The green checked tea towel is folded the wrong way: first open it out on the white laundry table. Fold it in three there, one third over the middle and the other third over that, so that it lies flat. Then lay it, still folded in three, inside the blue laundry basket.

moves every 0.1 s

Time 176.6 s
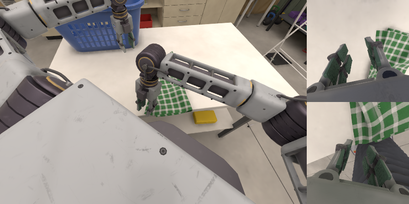C558 R491617314489598484583500444037e586568275 L463600401500600508580495560045e386549331

L516504495500495499500e510522510
L518502495500496500500e510518510
L518502495500497500500e513519511
L520500495501497500500e514519511
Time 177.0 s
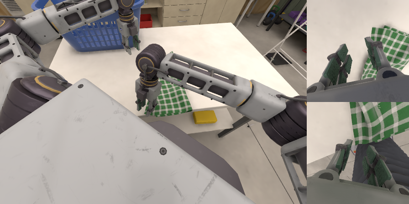C558 R491617314489598484583500444037e586568275 L470602400501600507576495565045e390556335

L520500495501497500500e513516510
L520499495501498500500e515513511
L520497495501498500500e514512510
L519497495501498500500e513510509
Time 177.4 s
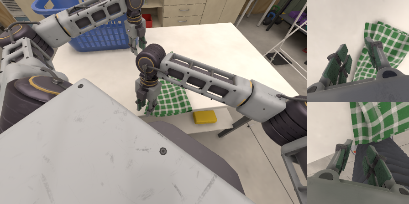C558 R491617314489598484583500444037e586568275 L478602398500600508574494567045e395562339

L519496496502498500500e515508510
L518495496e514508509
L517494495502499501500e514506509
L516495495502499501500e513505508
